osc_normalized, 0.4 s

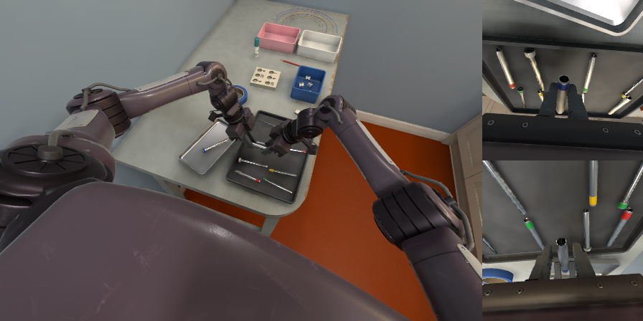R 527 170 888, -7 50 -86, -99 -13 0, 30. L 519 227 886, 7 -46 -88, 99 13 1, 15. Camera 115 37 1520, 44 25 -86, 50 -87 0

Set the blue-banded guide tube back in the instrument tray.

[0.009, -0.071, 0.035, 0.000, 0.000, 0.000, 0.45, 0.000, 0.000, 0.000, 0.000, 0.000, 0.000, 1.00]
